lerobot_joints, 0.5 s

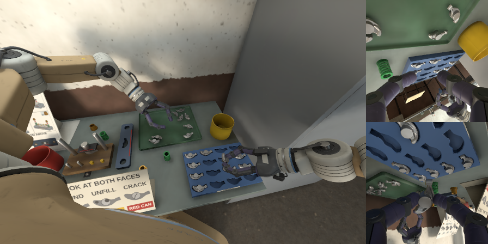R joints 101 33 -118 117 -19 4 -5, 343 -15 936, 1 75 -67, -100 4 3, 15, tips 0 -17 146, 0 15 146. L joints 97 60 -108 91 -46 42 -83, 412 259 935, 0 -74 -67, 81 -39 44, 27, tips 0 22 146, 0 -22 147. Torso joints 479. Base. Head 25 47. Camera 96 34 1348, 62 28 -73, 42 -91 0
{"right_j1.pos": 100.9, "right_j2.pos": 33.4, "right_j3.pos": -117.6, "right_j4.pos": 117.2, "right_j5.pos": -18.7, "right_j6.pos": 4.0, "right_j7.pos": -5.2, "right_grip.pos": 12, "right_thumb_x.pos": 0.0, "right_thumb_y.pos": -17.2, "right_thumb_z.pos": 146.0, "right_index_x.pos": 0.0, "right_index_y.pos": 14.8, "right_index_z.pos": 146.1, "left_j1.pos": 97.0, "left_j2.pos": 60.2, "left_j3.pos": -108.3, "left_j4.pos": 90.6, "left_j5.pos": -45.8, "left_j6.pos": 42.0, "left_j7.pos": -83.3, "left_grip.pos": 22, "left_thumb_x.pos": 0.0, "left_thumb_y.pos": 21.9, "left_thumb_z.pos": 145.9, "left_index_x.pos": 0.0, "left_index_y.pos": -21.9, "left_index_z.pos": 146.9, "t1.pos": 479.5, "forward.pos": 0.0, "left.pos": 0.0, "turn_left.pos": 0.0, "pan.pos": 24.7, "tilt.pos": 47.0}

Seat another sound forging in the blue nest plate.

{"right_j1.pos": 116.5, "right_j2.pos": 9.2, "right_j3.pos": -121.8, "right_j4.pos": 112.2, "right_j5.pos": -40.6, "right_j6.pos": 9.8, "right_j7.pos": -20.0, "right_grip.pos": 0, "right_thumb_x.pos": 0.0, "right_thumb_y.pos": -6.2, "right_thumb_z.pos": 141.9, "right_index_x.pos": 0.0, "right_index_y.pos": -0.1, "right_index_z.pos": 140.1, "left_j1.pos": 108.1, "left_j2.pos": 45.1, "left_j3.pos": -120.6, "left_j4.pos": 76.9, "left_j5.pos": -65.5, "left_j6.pos": 27.5, "left_j7.pos": -70.2, "left_grip.pos": 21, "left_thumb_x.pos": 0.0, "left_thumb_y.pos": 21.7, "left_thumb_z.pos": 146.1, "left_index_x.pos": 0.0, "left_index_y.pos": -21.8, "left_index_z.pos": 146.9, "t1.pos": 479.1, "forward.pos": 0.1, "left.pos": -0.1, "turn_left.pos": 0.0, "pan.pos": 24.5, "tilt.pos": 46.9}
